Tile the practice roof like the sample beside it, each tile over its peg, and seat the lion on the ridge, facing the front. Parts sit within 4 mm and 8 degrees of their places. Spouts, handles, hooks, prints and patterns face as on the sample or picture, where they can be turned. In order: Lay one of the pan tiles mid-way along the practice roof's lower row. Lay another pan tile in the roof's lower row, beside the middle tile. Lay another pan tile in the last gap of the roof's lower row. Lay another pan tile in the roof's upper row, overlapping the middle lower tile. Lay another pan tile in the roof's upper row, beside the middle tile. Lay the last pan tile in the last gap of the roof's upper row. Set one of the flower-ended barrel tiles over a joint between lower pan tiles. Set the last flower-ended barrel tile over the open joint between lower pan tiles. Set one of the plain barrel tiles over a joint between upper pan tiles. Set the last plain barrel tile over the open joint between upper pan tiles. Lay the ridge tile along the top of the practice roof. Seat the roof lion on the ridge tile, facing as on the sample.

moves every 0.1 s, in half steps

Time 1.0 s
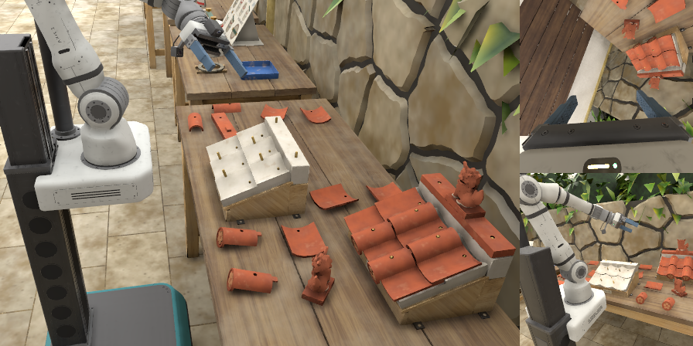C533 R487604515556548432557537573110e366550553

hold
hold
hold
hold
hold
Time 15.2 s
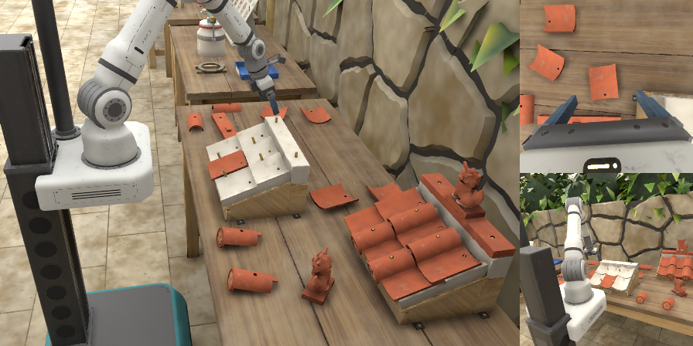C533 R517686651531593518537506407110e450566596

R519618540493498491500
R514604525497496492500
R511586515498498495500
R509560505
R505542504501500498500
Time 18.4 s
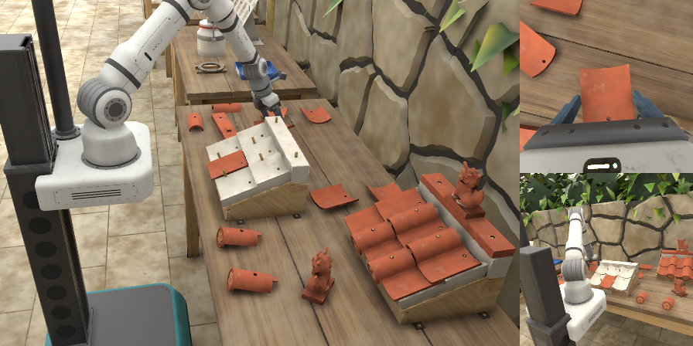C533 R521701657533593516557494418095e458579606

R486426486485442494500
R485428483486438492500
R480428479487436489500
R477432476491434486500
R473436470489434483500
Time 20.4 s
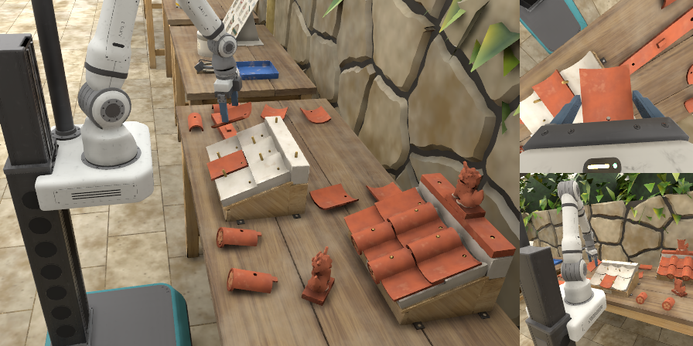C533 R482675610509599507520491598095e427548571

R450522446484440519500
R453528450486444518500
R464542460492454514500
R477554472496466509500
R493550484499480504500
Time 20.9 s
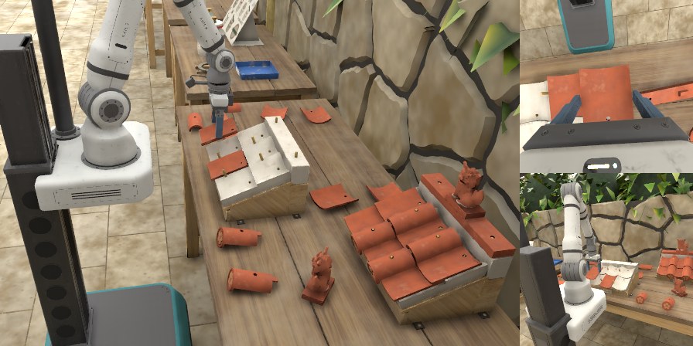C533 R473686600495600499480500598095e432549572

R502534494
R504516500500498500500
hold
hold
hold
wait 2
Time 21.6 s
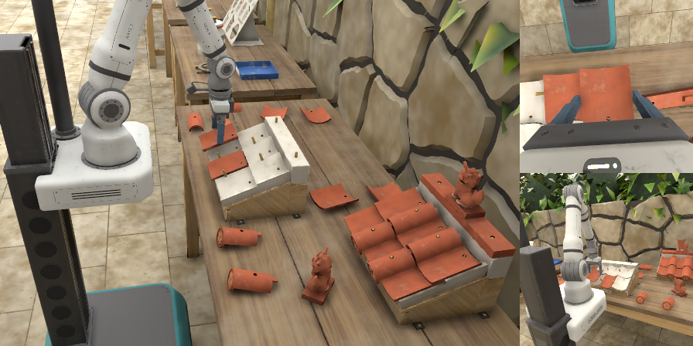C533 R474689600495600499478500598095e436551574

R500506500501502498500
R500514500503504499500
R504524501
R507530503
R510532502
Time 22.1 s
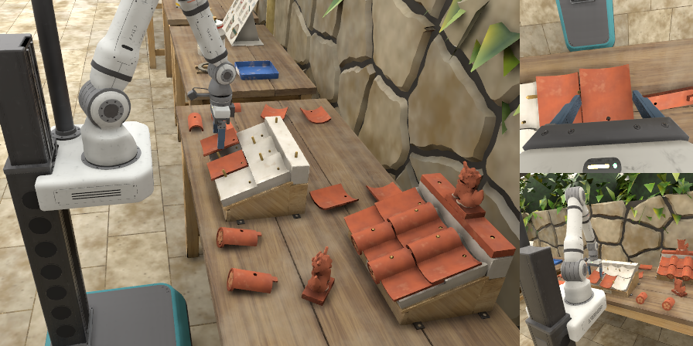C533 R474694600495600500480499598095e440553577

R510528502
R508520501
R506514502
R504510501
R504508500
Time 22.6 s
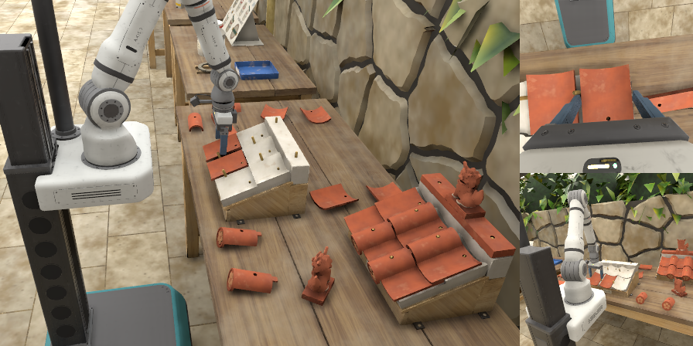C533 R476699600495600500480499598095e445557579

R503506499
R503504499500498500500
hold
hold
R500500500
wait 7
R500498500500500500510
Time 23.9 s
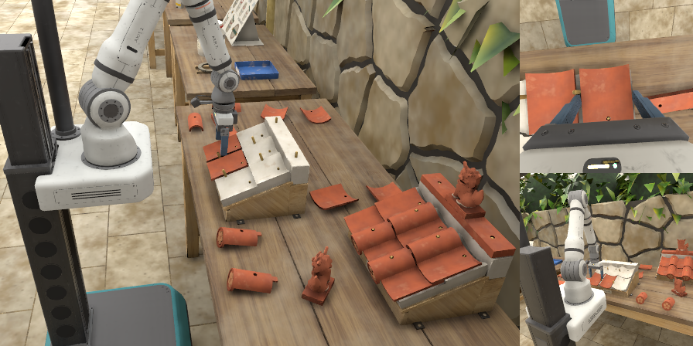C533 R477700600495600500479499598095e446557580

R500500500500500500504
hold
hold
hold
hold
hold
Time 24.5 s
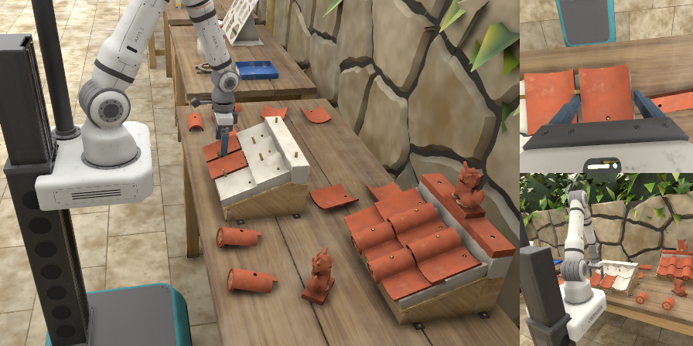C533 R477700600495600500479499598099e446557580

R496480499
R492460499
R491444501
R493438502
R497440501
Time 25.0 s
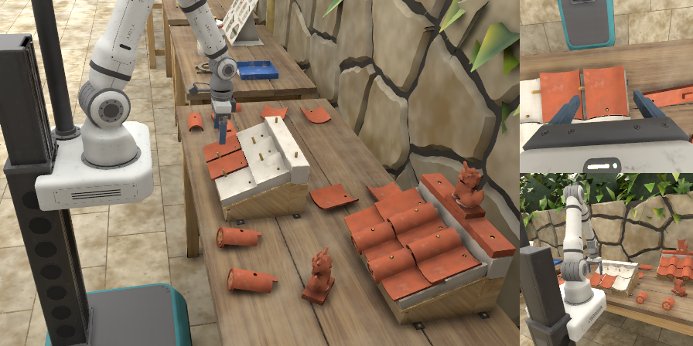C533 R475690600495600500479499598099e437552575

R498446499
R500460500
R500472500
R500486500
hold
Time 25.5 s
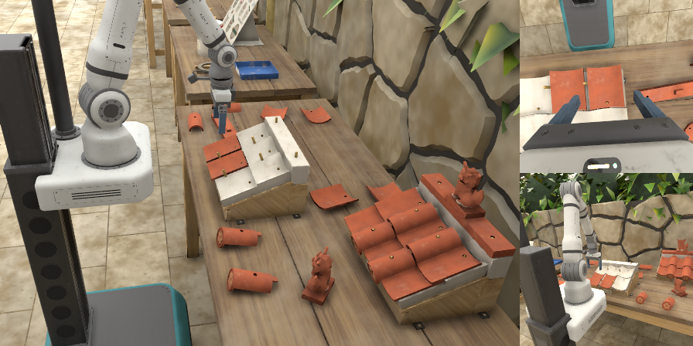C533 R475680600495600500479499598099e430548570

hold
hold
B497500500
B487500500
B474500500
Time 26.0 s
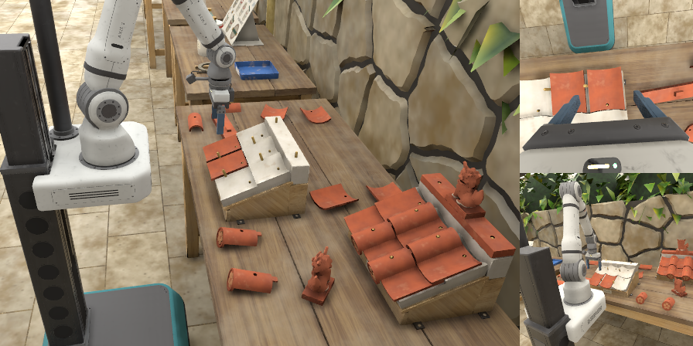C533 R472681600495600500479499598099e428548570

B464500500
B461500500
B465500500
B474500500
B487500501
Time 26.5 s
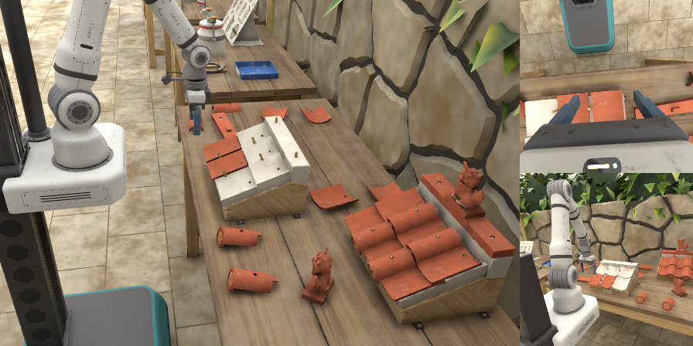C533 R455680596495600500479499598099e411548566

B496500507
B499500517
B500500533
R496498500 B500501549
B501501564
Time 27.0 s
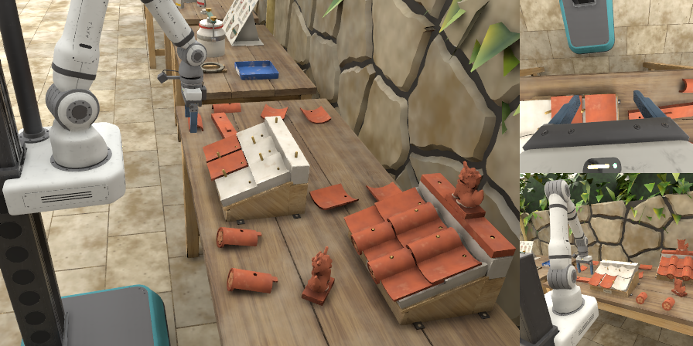C533 R452680601495600500472499596099e409548568

R500502504 B501501578
B501501590
B501502599
B501503605
B502504612
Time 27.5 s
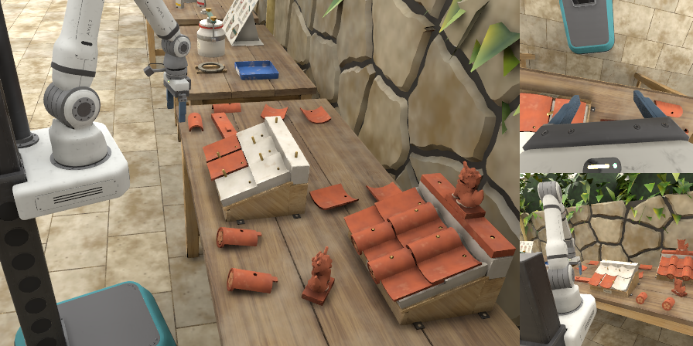C533 R436680618495600499451499587099e403548575

B502505614
R499500504 B502505610
B500505605
B503509596
B504510582
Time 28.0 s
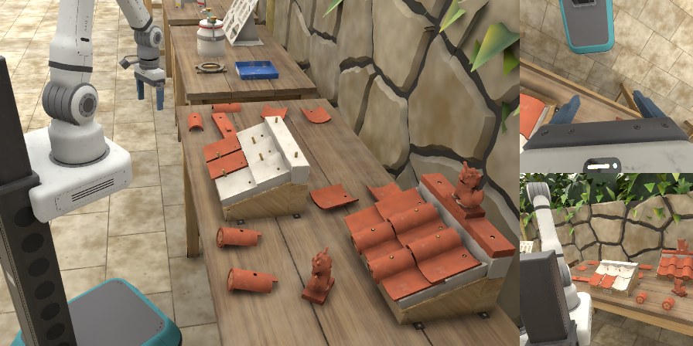C533 R412680636496600497428499569099e393548585

R502504505 B500507565
B500508554
R501498498 B500511538
B500510526
B503510518
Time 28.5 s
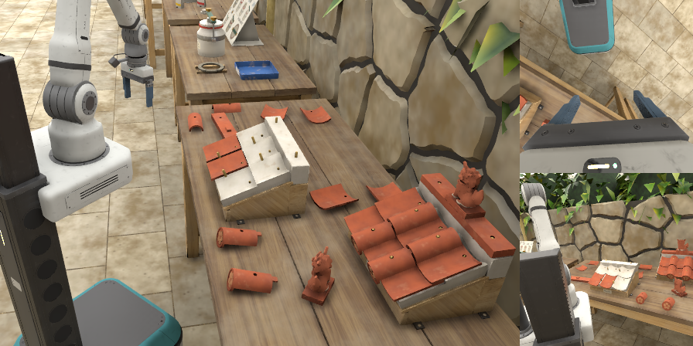C533 R403680639496600497420499560099e389548587

R501498496 B509511510
R502504505 B517510503
R504502501 B525509495
B533509488
B538508484
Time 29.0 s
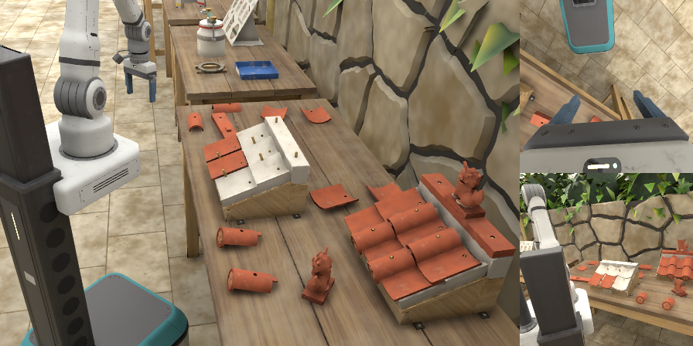C533 R405680650497600497417499556099e392548596

B543507483
B547506482
B551506482
B553505482
B554504482
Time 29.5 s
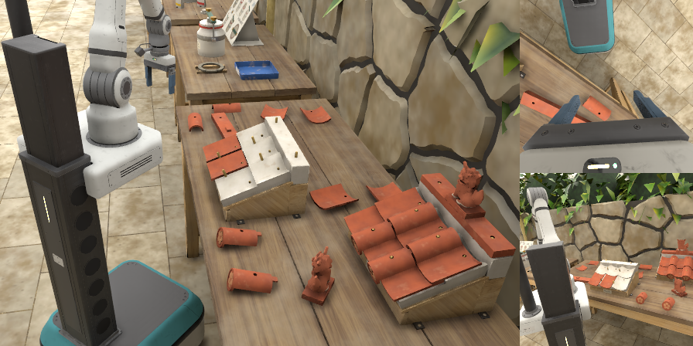C533 R419680670496600497417499556099e405548615

B554504482
B553503482
B550502482
B546502482
B541501482
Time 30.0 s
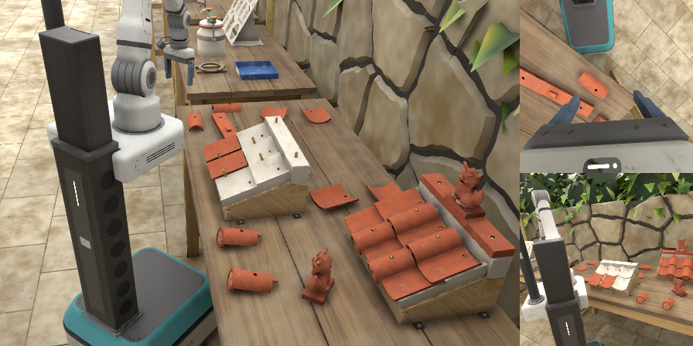C533 R431680689496600497417499556099e419548636

B535501482
B528501482
B521501482
B513501482
hold
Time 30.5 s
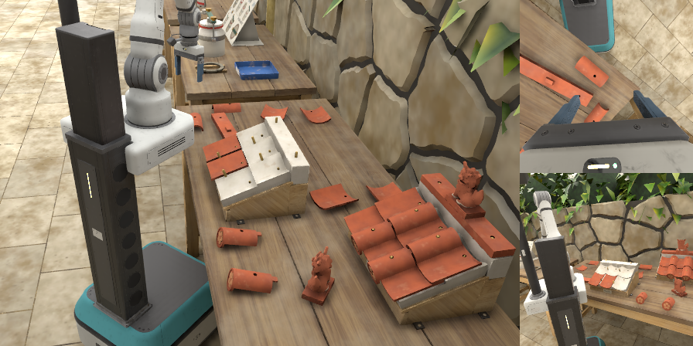C533 R439681700496600497418499557099e426548647

hold
hold
hold
hold
hold
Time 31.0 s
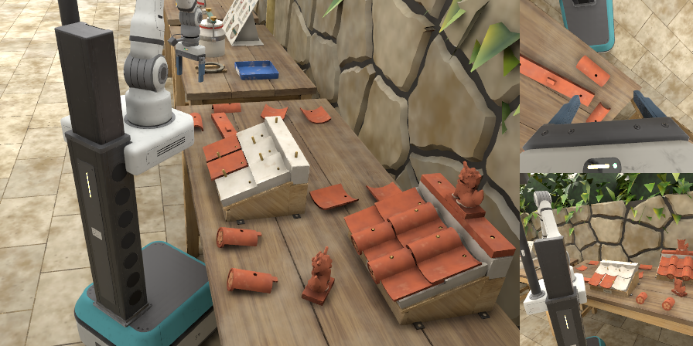C533 R440680699496600497419499558099e427548647

R508484501500502500511 B500500500
R521470502500504500500
R552464505503512499500
R578472509505522498500
R604484515513540494500
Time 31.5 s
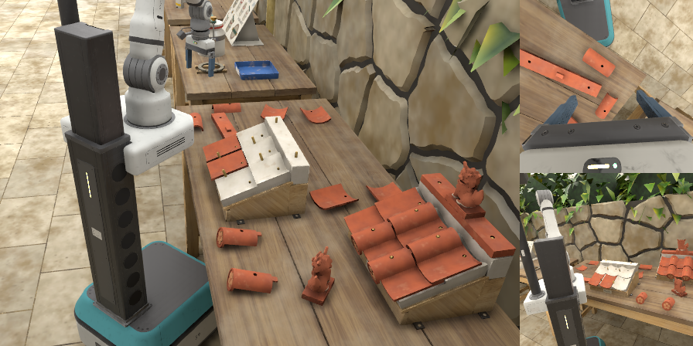C533 R452674701497600500426498567110e429547643

R615496519521552491500
R618504518527558487500
R613510518530558484500
R611512518532558484500
R613514518532560484500
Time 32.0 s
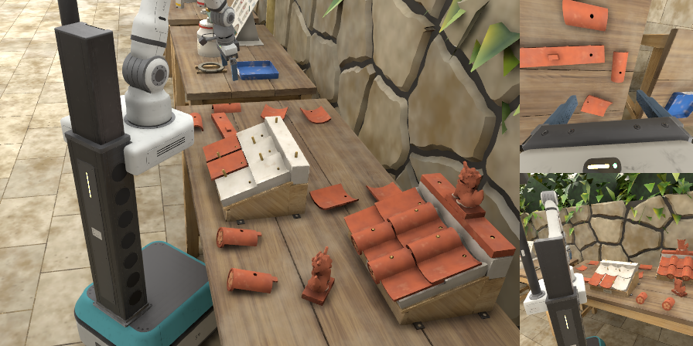C533 R481676706513597522467483593110e437549643

R618518516530562488500
R622522517526562493500
R625526514523564501500
R626530513519564505500
R624534512517564511500
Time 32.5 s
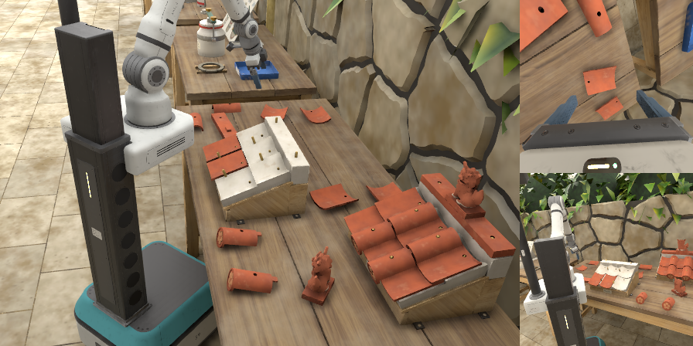C533 R512682710529591529520465592110e452556650

R622536511515564517500
R615540508512562524500
R607540507507558531500
R596540507503554537500
R590540507501552541500
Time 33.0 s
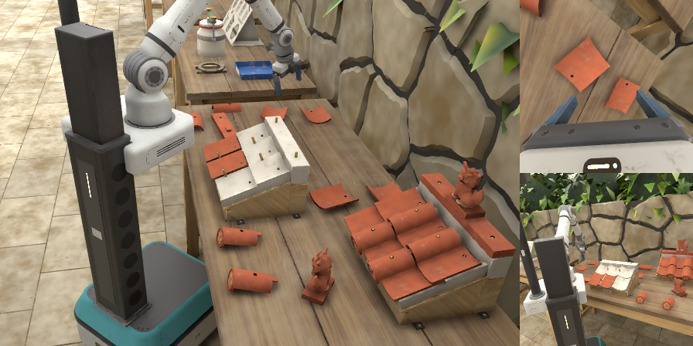C533 R540692712517596522571473565110e473571658

R585542507500552543500
R583544507499550540500
R583548509500546532500
R580550510501542524500
R567554509502532516500
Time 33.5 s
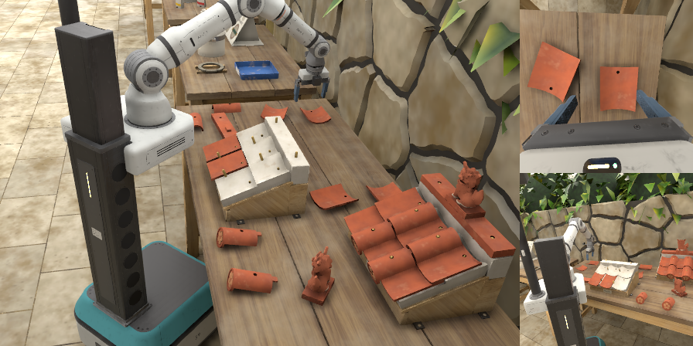C533 R561704715496598519595498530110e494597662

R553554508502520507500
R534544507502510501500
R517530505
R506516502
R500506500500500500500
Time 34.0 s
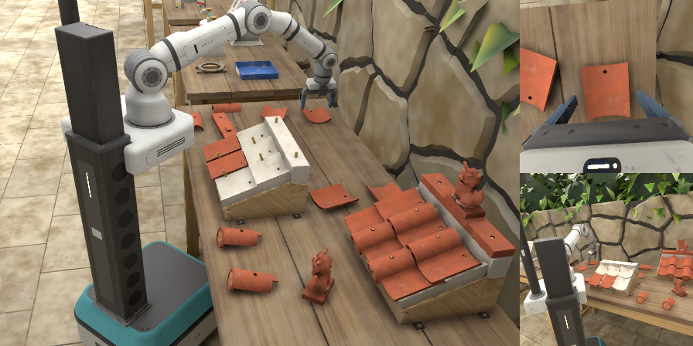C533 R567713716495598520597500524110e500611663

hold
hold
R498500510499500497500
R498502516
R496512516498500499500
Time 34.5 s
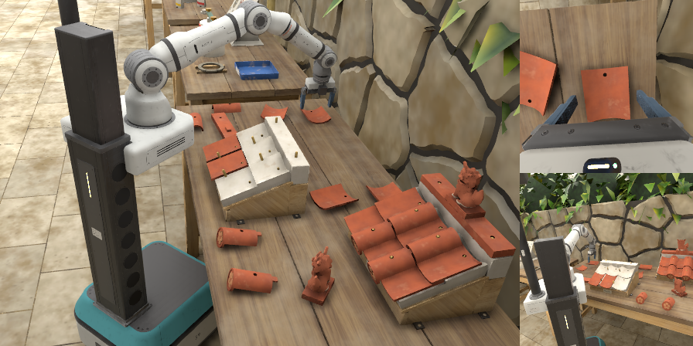C533 R567713718496598520597499523110e500611664

R498520506
R499524502
R499520502
R499516502
R500508500
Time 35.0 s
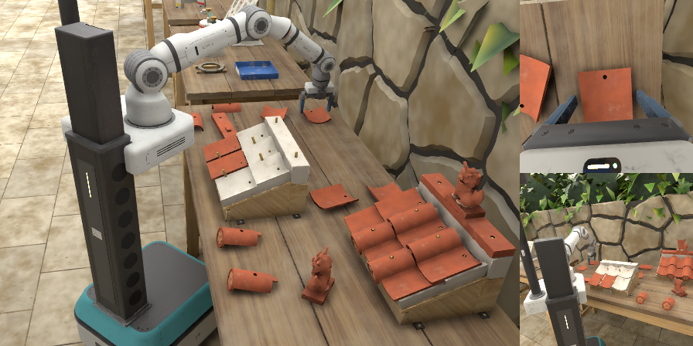C533 R567718719496598519597500523110e500615665

R500502500
hold
R500500500500500500476
hold
hold
hold
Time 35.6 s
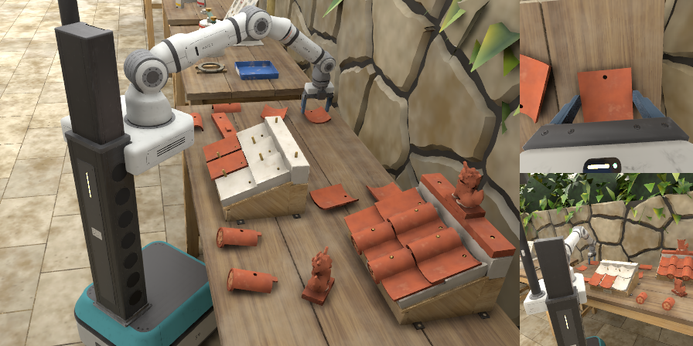C533 R567719719496598519597500524096e500616665

hold
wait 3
R499482497
R497464492
R488440476501502498500
R478430457499506497500
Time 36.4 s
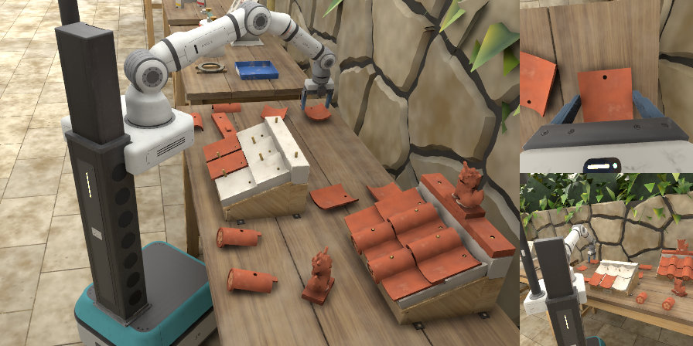C533 R566713717496598519597499523095e499609664

R470422435500512496500
R461422418498516493500
R458426409500522489500
R459430407500528483500
R458434404502532479500
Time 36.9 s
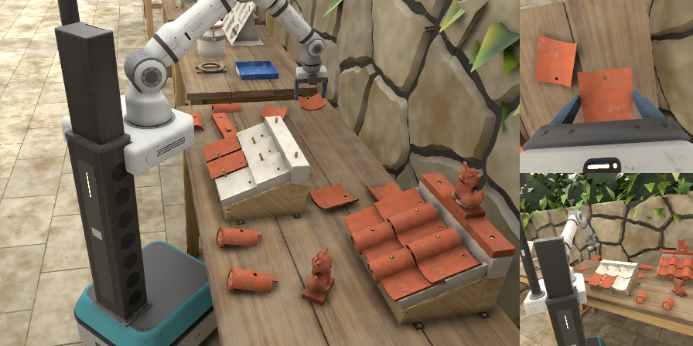C533 R558696699506598519599492509095e487580651

R457434402502532477500
R456436397504532478500
R454438396504532480500
R453442394502534484500
R451444393503534486500
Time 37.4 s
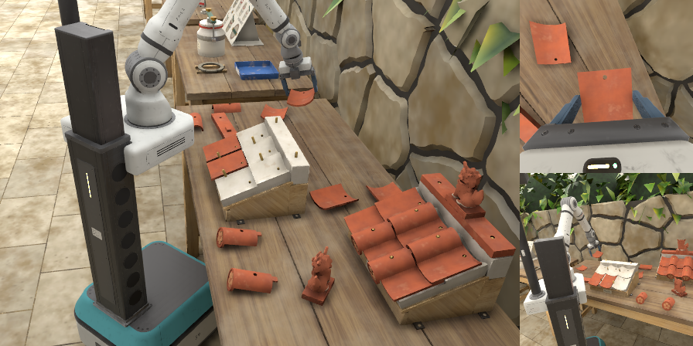C533 R545678670532593517593472478095e466558636

R450446391503532493500
R448450390501532496500
R447454387501532503500
R445458386500532504500
R444462384500532506500
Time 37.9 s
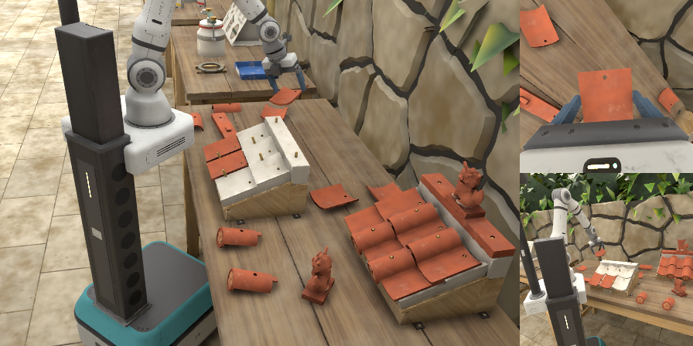C533 R533667645538592510584470454095e445547622

R442468383500532506500
R441476382500532506500
R441482381500532506500
R441490381502532505500
R439496380505532504500
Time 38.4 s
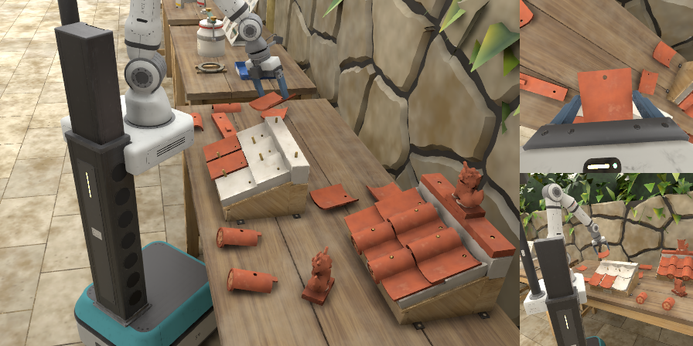C533 R516661612535594500567475430095e428543615

R439506382510530502500
R442514385513528499500
R446520391515528495500
R448524396518526492500
R450530401521524491500
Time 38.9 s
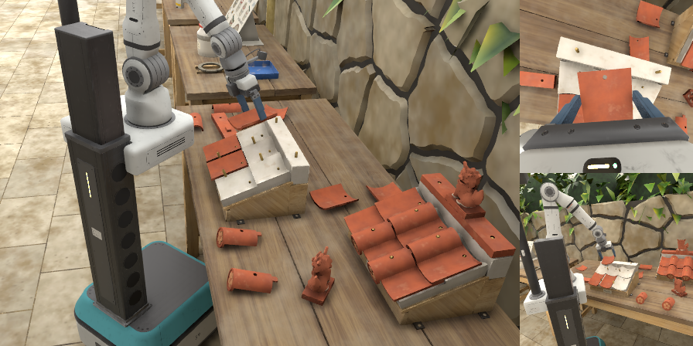C533 R502664585538593503547484413095e423543613

R455534401522524487500
R453542400523524485500
R452550398521524485500
R455556401515520489500
R460560409512516492500
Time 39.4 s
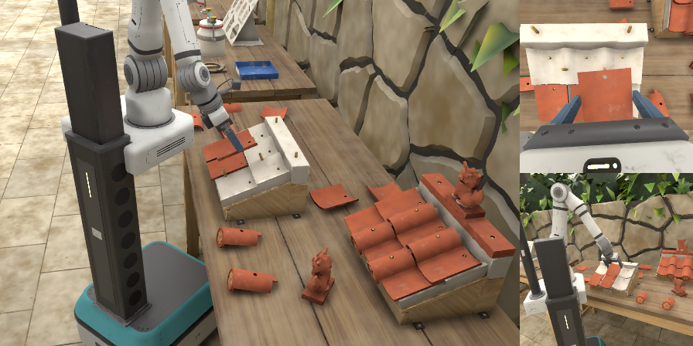C533 R489676560550586511527497404095e433547594

R472556429506510496500
R482552448503506497500
R493542469
R498534484
R501518492
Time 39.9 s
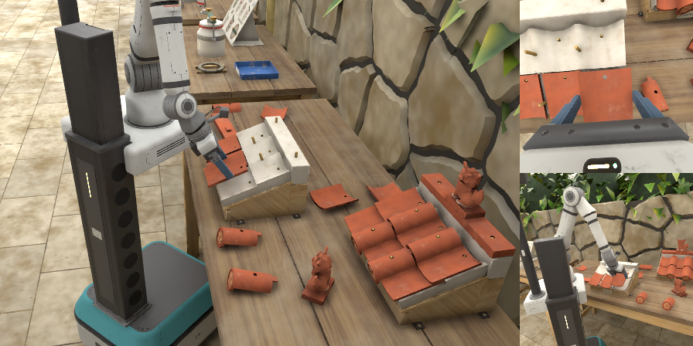C533 R485688548552584512522500402095e438554575

hold
hold
hold
hold
R509500505499498502500
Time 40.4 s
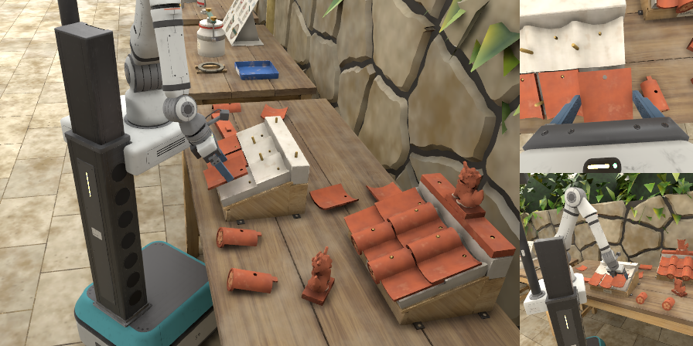C533 R485689547552585511522500402095e438554574

R515500510
R515506510499498502500
R510512506
R510522502
R512530502
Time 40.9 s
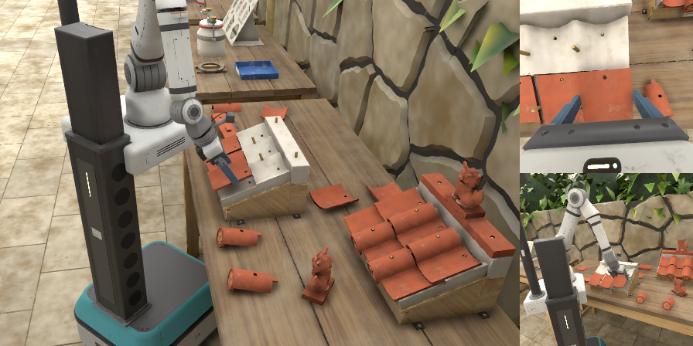C533 R489692549551585512523499403095e441556573

R512532502
R509528504
R507522503
R506516502
R504510501
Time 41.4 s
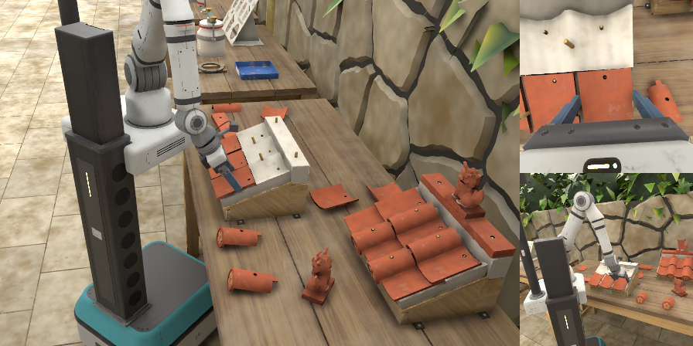C533 R491699550551585512523499403095e446560567

R502506501
R502506501
R502504501500502500500
R502504501
hold
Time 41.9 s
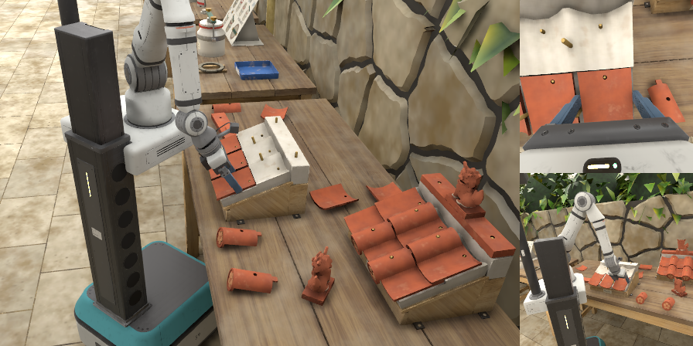C533 R491699550551585511522499403095e447561566

hold
R500500500
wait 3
R500500500500500500510
R500500500500500500504
hold
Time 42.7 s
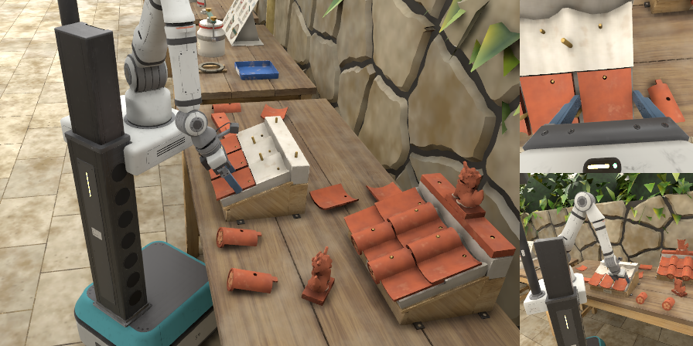C533 R491699549551585511522499402099e447561566

hold
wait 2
R496488500
R493470497500500500511
R491444495499500502500
R498424495498498506500
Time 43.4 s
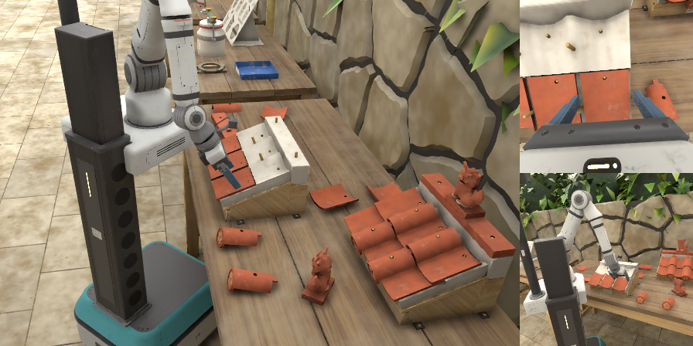C533 R490694549551585511522499403100e444557571

R520418499493498512500
R543424506486498518500
R557440509481500521500
R560456511479500520500
R561468509478500517500
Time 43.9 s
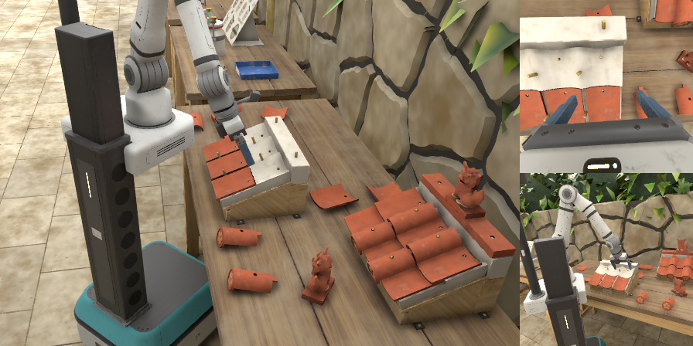C533 R500677550538593500524491403110e440549591

R564474508478500513500
R571478510477500508500
R583478513478500502500
R603480517482496497500
R618484522488494493500
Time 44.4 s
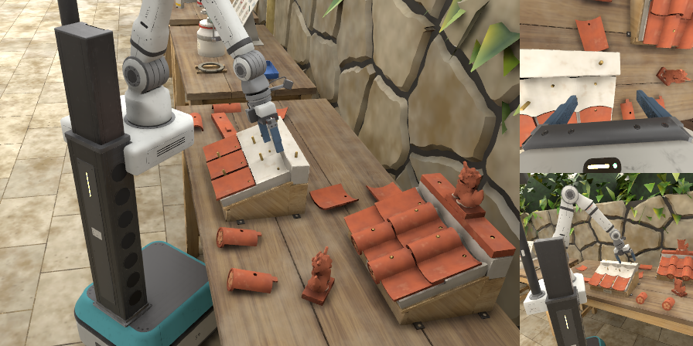C533 R520671553533593483526474407110e447549597

R628494524495492492500
R627506526500492494500
R623524526504492500500
R614542527507492509500
R596562524510492525500
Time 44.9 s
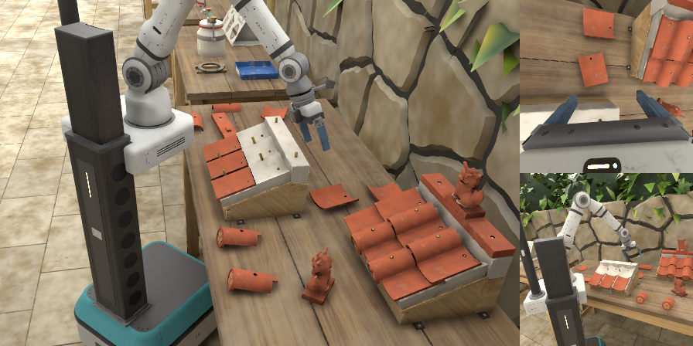C533 R552674560534593485533473409110e467558595

R577578522511494539500
R554586517509496549500
R536590512505496553500
R524592509502496550500
R517594507500496543500
